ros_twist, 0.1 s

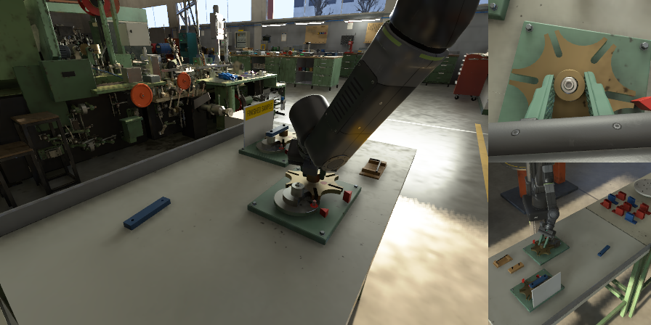R 606 -113 65, 39 -46 -80, -76 -65 0, 33. Base. Camera 171 309 376, 81 -40 -43, -45 -89 -1

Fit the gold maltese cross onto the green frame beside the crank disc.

twist: {linear: {x: 0.000, y: 0.000, z: 0.000}, angular: {x: 0.00, y: 0.00, z: 0.00}}
gripper: {position: 0.054}
cmd_vel: {linear: {x: 0.000, y: 0.000}, angular: {z: 0.00}}
